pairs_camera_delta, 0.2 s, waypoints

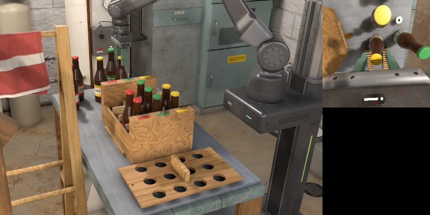R -165 -193 1636, -3 90 44, -42 -41 81, 48. Base. Camera 741, 3 -90 -44

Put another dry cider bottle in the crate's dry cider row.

position x=-1 y=+4 z=+2 rotation rx=+0.1 ry=+0.0 rz=+0.1 | base forward=+0 left=+0 turn_left=+0.0
